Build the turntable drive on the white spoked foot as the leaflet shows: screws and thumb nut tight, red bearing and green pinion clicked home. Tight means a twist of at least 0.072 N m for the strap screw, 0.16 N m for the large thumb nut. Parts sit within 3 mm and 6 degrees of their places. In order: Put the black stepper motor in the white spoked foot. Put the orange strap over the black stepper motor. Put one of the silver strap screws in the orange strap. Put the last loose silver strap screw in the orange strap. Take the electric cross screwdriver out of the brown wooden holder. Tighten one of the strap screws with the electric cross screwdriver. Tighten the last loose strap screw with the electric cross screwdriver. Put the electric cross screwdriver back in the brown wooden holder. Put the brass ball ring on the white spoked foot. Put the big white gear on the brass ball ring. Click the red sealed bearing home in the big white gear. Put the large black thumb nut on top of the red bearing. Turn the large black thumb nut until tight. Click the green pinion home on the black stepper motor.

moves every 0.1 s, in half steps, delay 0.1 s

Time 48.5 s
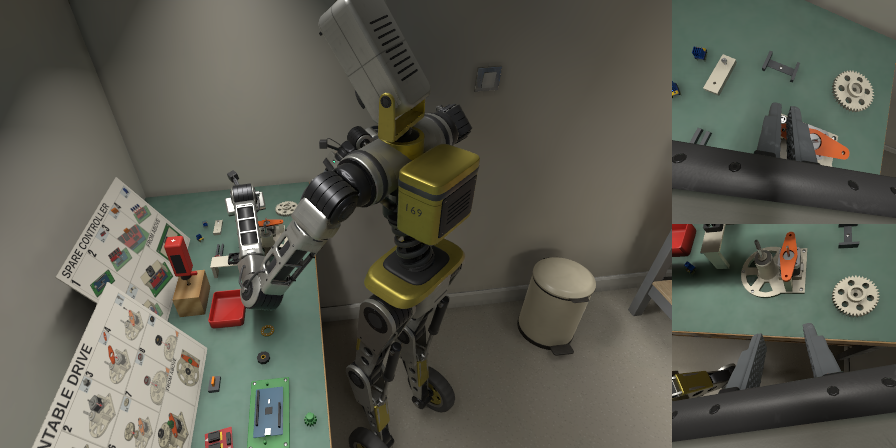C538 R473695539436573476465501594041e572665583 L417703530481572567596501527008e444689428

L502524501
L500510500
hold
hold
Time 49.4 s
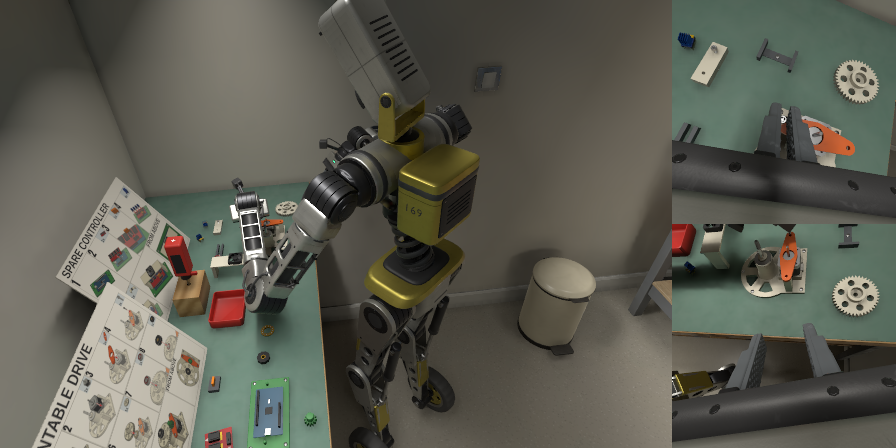C538 R473695539436573476465501594041e572665583 L418709530482572567597500526008e446690427

L500510500
L500510500
L500510500
L500508500
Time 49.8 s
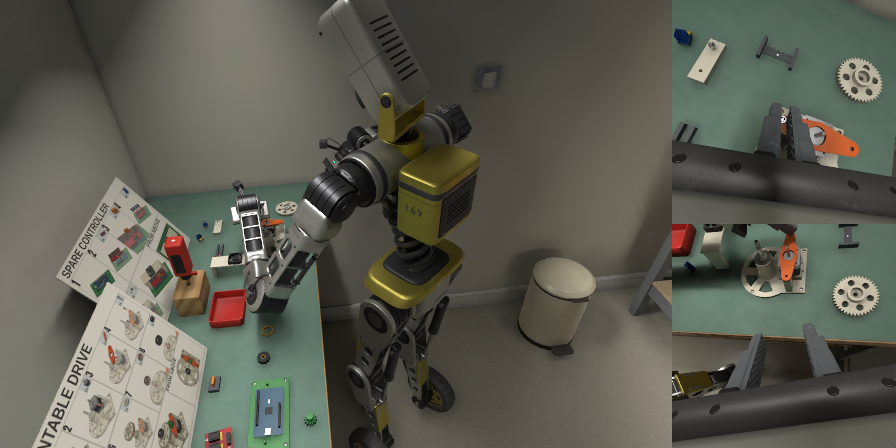C538 R473695539436573476465501594041e572665583 L418711530482572567597501526008e447691426

hold
L500502500
hold
hold
L500500500498500499514
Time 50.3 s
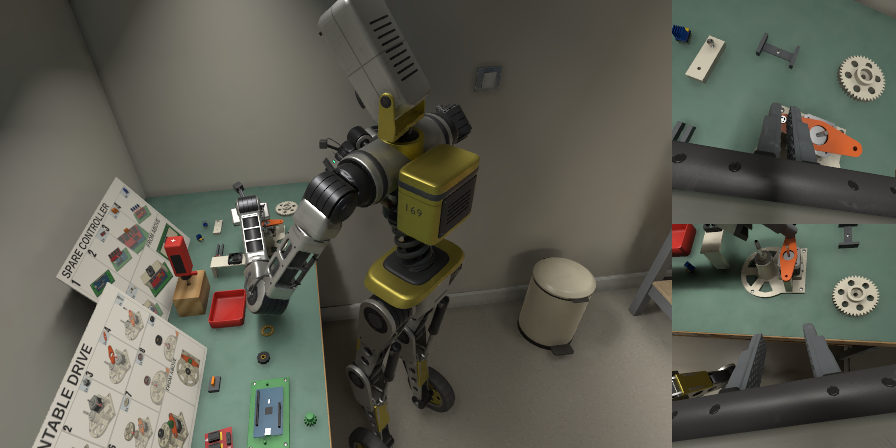C538 R473695539436573476465501594041e572665583 L418712530482572567597501526008e447691426

L500500500498500499510
hold
hold
L500498500
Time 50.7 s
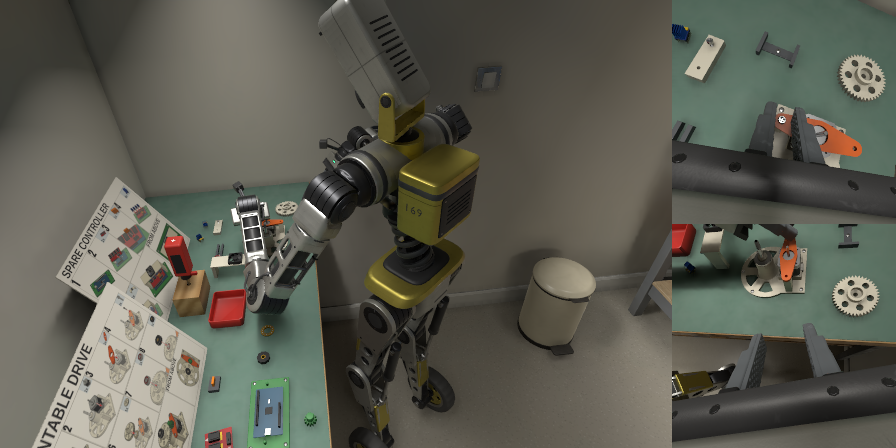C538 R473695539436573476465501594041e572665583 L418712530482572567597500526018e447691427

L501484498
L500470496
L502460488
L507456479e495494488
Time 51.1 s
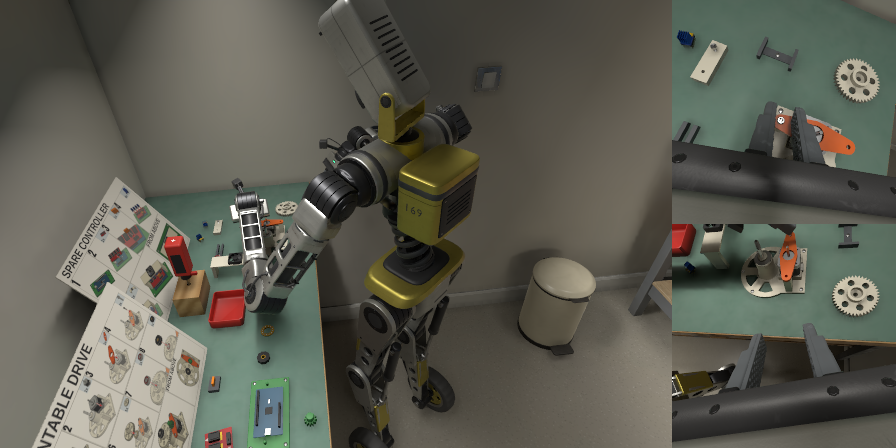C538 R473695539436573476465501594041e572665583 L418708530482572567597500526018e446690427

L506458476
L505466478
L503478486
hold
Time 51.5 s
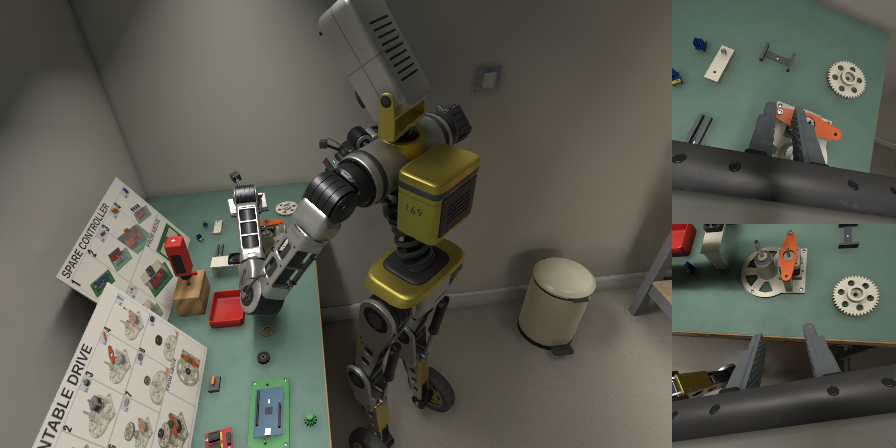C538 R473695539436573476465501594041e572665583 L419700525482572567597500526018e445689424

hold
hold
L485500510503490499526
L470502518503480499500
L460502524500472500500
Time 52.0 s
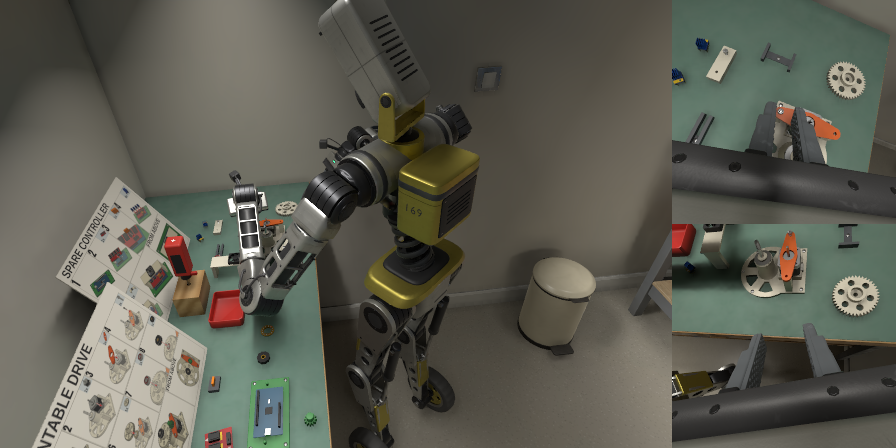C538 R473695539436573476465501594041e572665583 L418699525480572567596500529022e444689424

L455502528500468500500
L451504528500466500500
L449508527502466501500
L451510528501466503500
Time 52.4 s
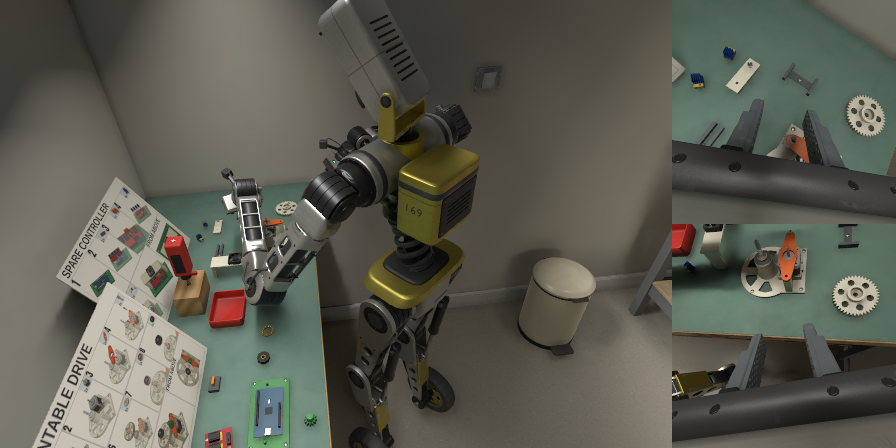C538 R473695539436573476465501594041e572665583 L408700531466572561587499550044e445691434

L453514529500466500500e471478537
L452516531500466500500e431442518
L450520525502466501500e421426517
L452520522502468501500e439432524
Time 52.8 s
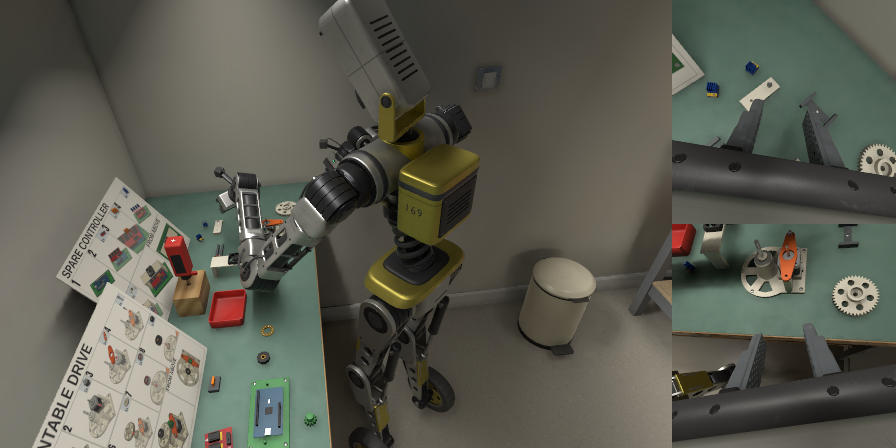C538 R473695539436573476465501594041e572665583 L398703538451571550571500570044e439685443

L458520518500472500500e458446532
L472526514500480500500e476464528
L485532508500488500500e489480517
L494520503e494490506
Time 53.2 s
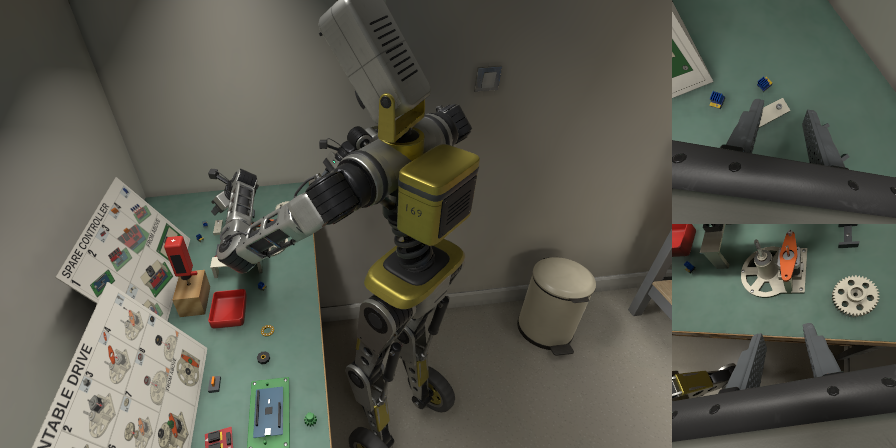C538 R473695539436573476465501594041e572665583 L389708542441571539555500583044e429674449

hold
L500500500500500500500
hold
L500504500500500500482
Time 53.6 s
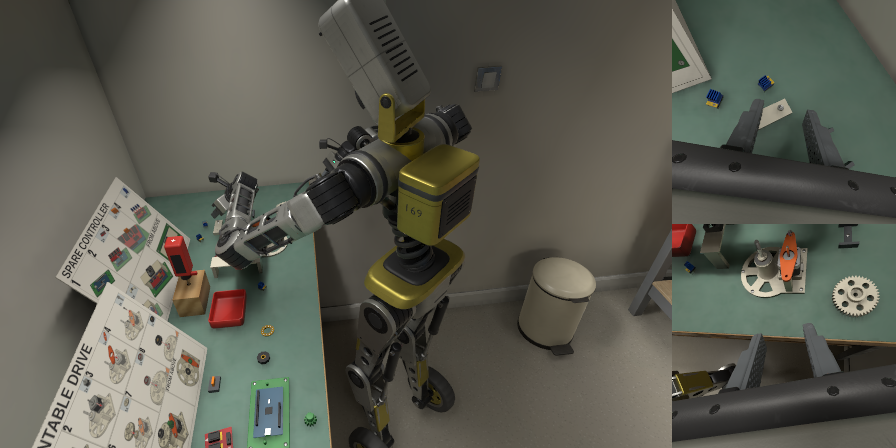C538 R473695539436573476465501594041e572665583 L388711542440571538553500585044e428672450

L490516506
L480530512
L478536515e501496519
L480536512e501494519
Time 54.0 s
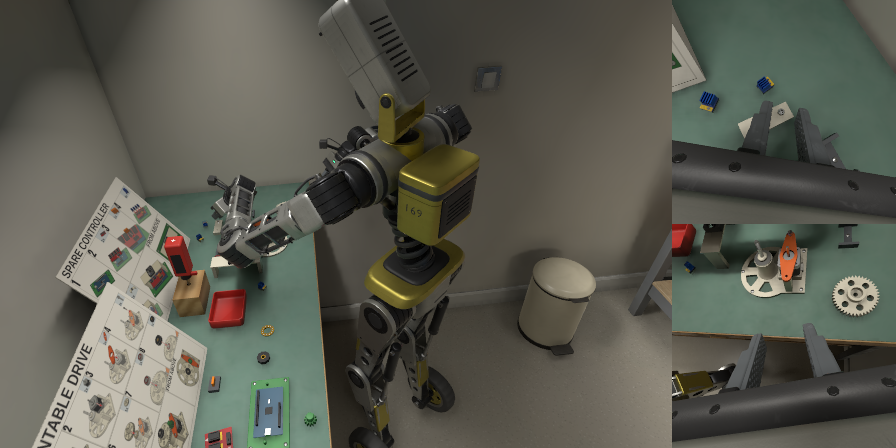C538 R473695539436573476465501594041e572665583 L385715544440571538553500585026e429673451

L486530509e503498515
L491522504e502500510
L496512503
hold
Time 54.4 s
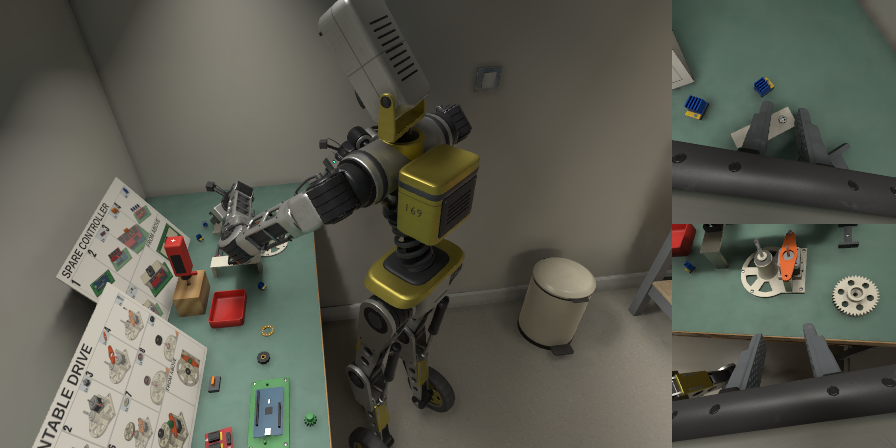C538 R473695539436573476465501594041e572665583 L382721546440571538553500585026e429672455

hold
L500500500500500500474
hold
hold
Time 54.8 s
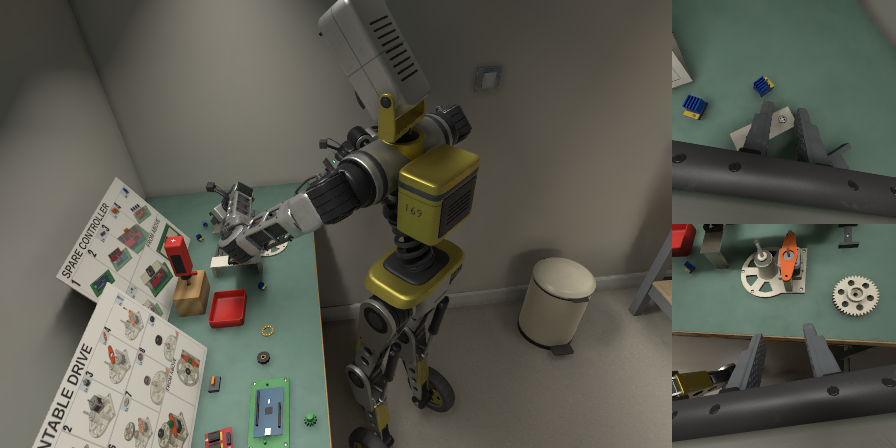C538 R473695539436573476465501594041e572665583 L382721546440571538553500585025e429672455

hold
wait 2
L500490500
L500480500e490484497
L500474500e486478497
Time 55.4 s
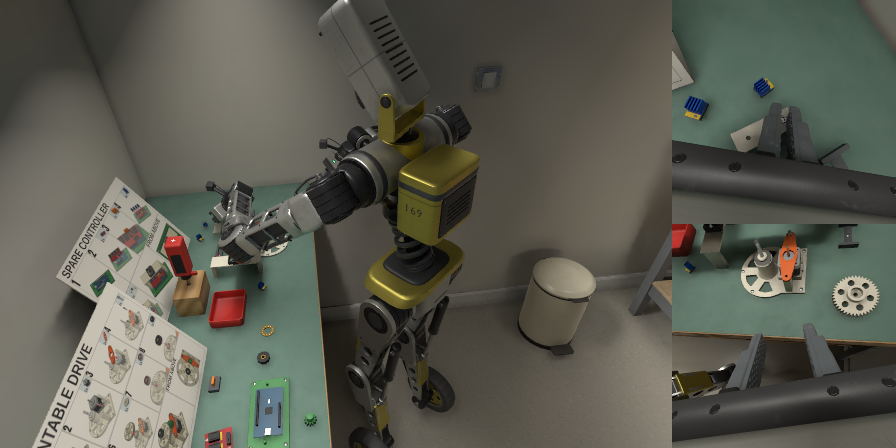C538 R473695539436573476465501594041e572665583 L382720546440571538553500585008e429672455

L503472499e485480494
L511468497500504500500
L521462495500512500500
L541466490498522499500
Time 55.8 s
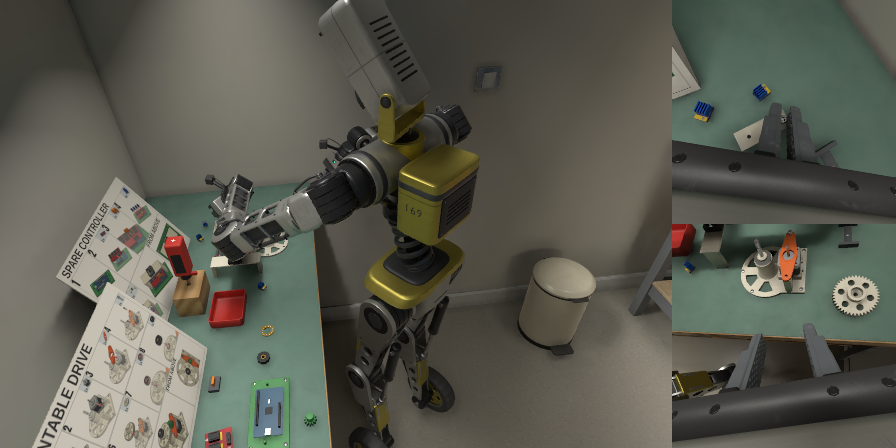C538 R473695539436573476465501594041e572665583 L384713545441571540556500583008e426668453

L561472487500530500500
L574476485500534500500
L577476484500536500500
L579476483499538497500
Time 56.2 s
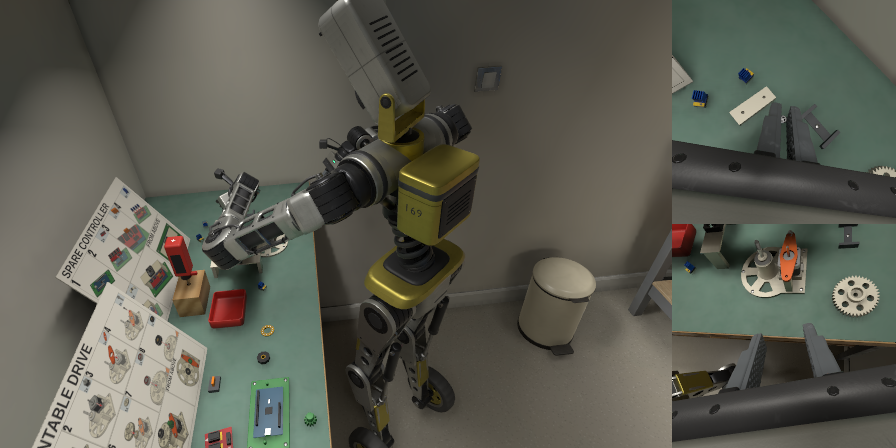C538 R473695539436573476465501594041e572665583 L398707542451570552573500569008e423666443

L579476483499540497500
L579474483500538500500
L579474483500538500500
L580474482500538500500
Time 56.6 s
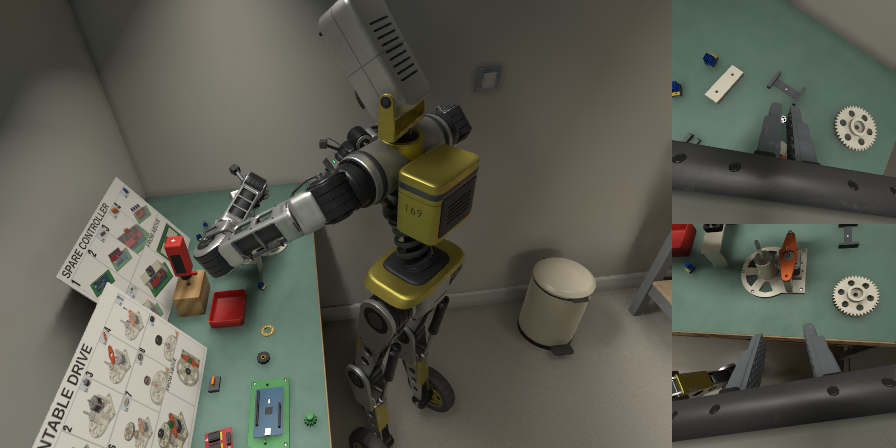C538 R473695539436573476465501594041e572665583 L415701539468571563589500545008e422663434

L577474483501538498500
L577482483501538498500
L576496482500536500500
L561524483500530500500
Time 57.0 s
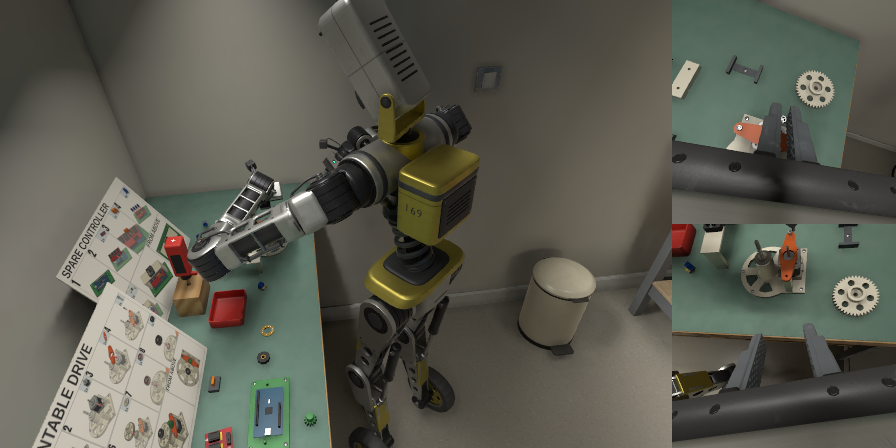C538 R473695539436573476465501594041e572665583 L432696535487570570598500519008e421659427

L544548490500522500500
L523554494500512500500
L510548498
L503528499
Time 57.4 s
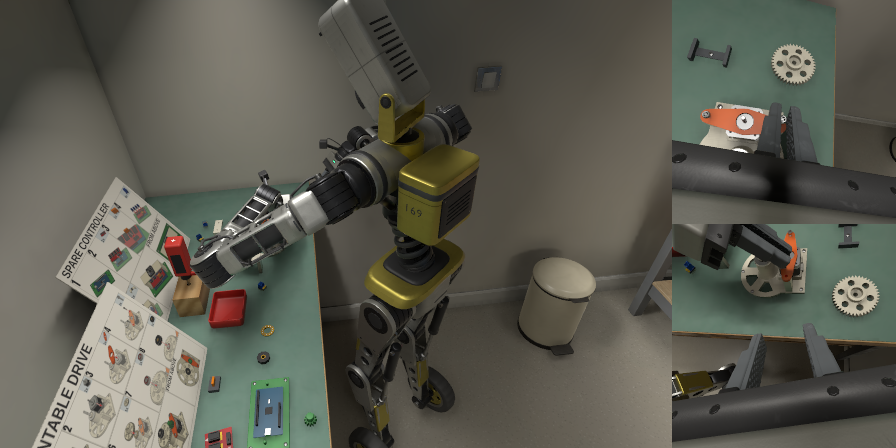C538 R473695539436573476465501594041e572665583 L440704533496571571600500505008e422662424

hold
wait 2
L500502500
L500506500
L500510500
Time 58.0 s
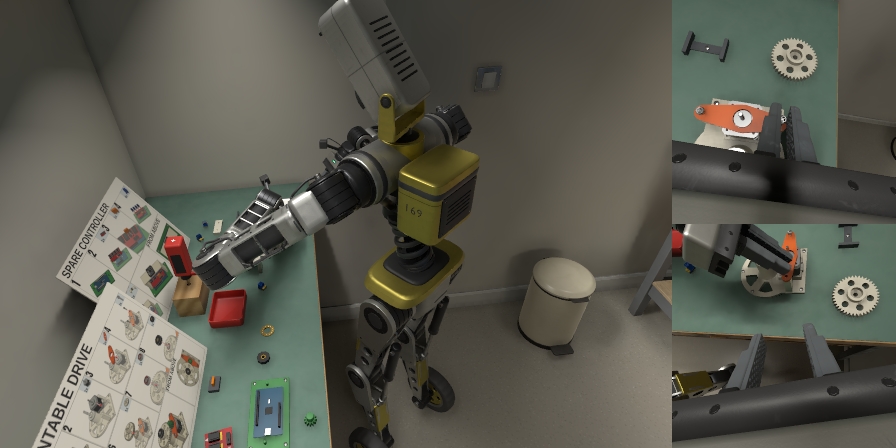C538 R473695539436573476465501594041e572665583 L440708532496571571600500505008e423663424

L500510500
L500510500
L500510500
L500510500
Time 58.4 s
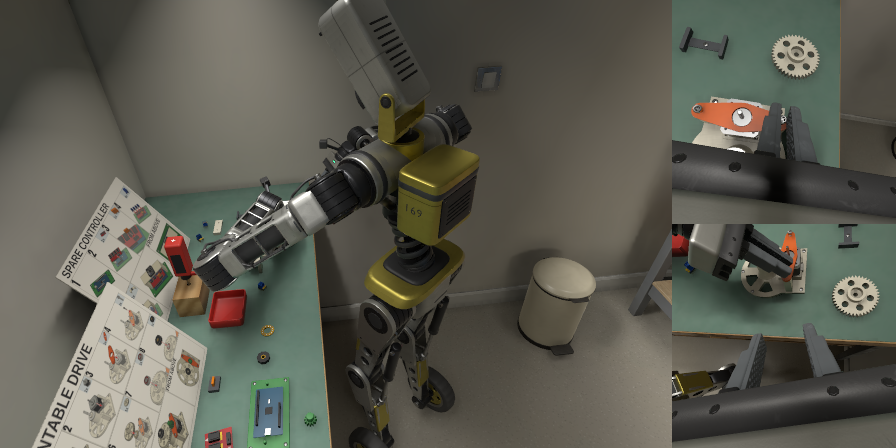C538 R473695539436573476465501594041e572665583 L440710532497571571600500505008e424664424

L500510500498500499500
L500508500
hold
hold
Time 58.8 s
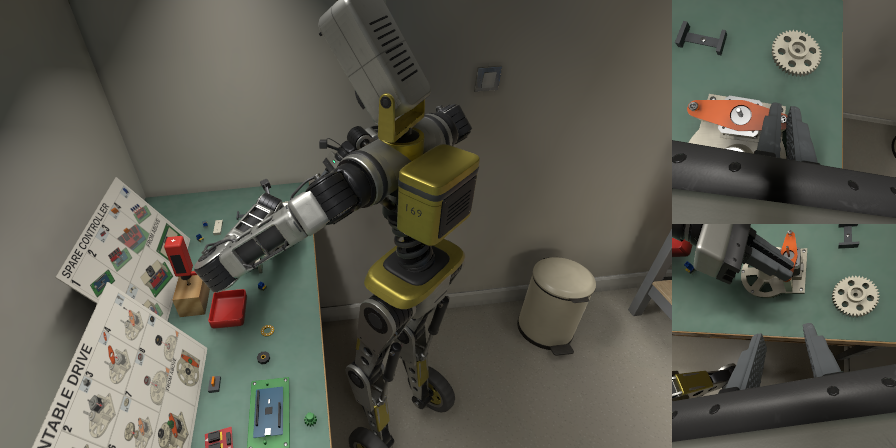C538 R473695539436573476465501594041e572665583 L440712532497571570600499505008e424665424

hold
L500498500500500500515
L500498500502500501510
L500500500
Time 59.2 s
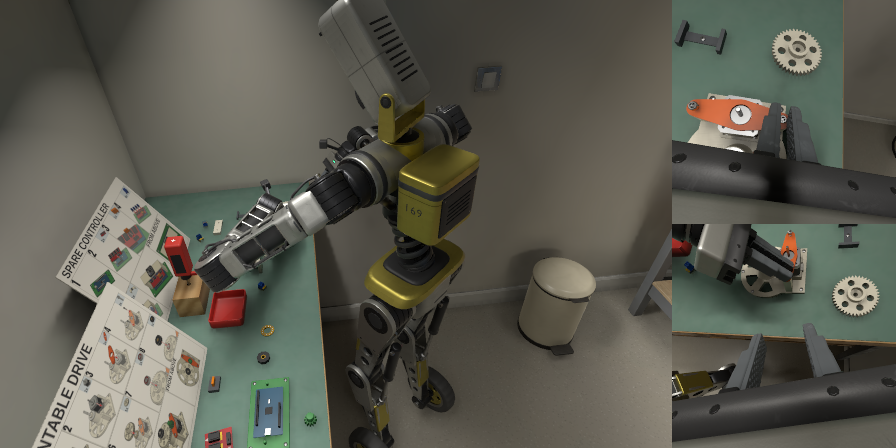C538 R473695539436573476465501594041e572665583 L440712532497571570600500505022e424665424

hold
L500498500
L501486498
L500470496e490480497
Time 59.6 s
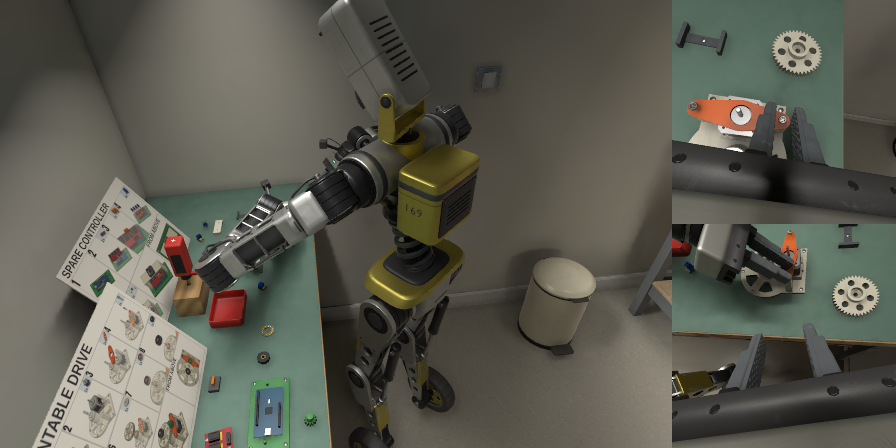C538 R473695539436573476465501594041e572665583 L440712532497571571600500505018e424665424

L500460487
L501456478
L501458473
L502464476
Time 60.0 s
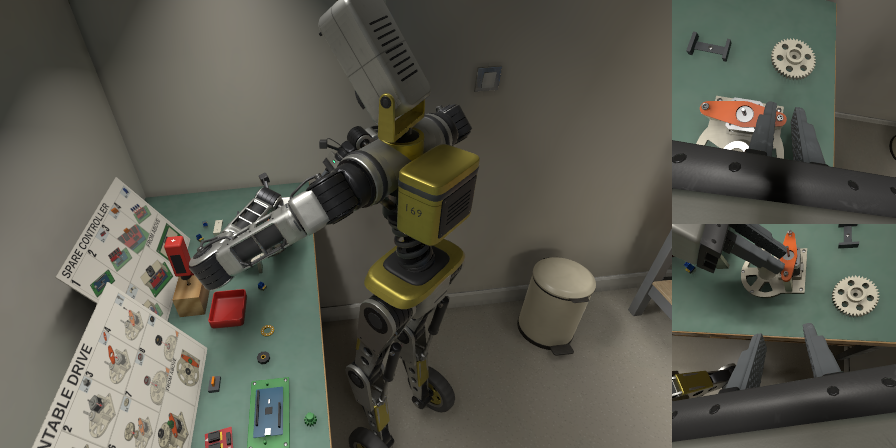C538 R473695539436573476465501594041e572665583 L441706530497571571600500505018e422660422

L502480488
hold
L500500500
hold
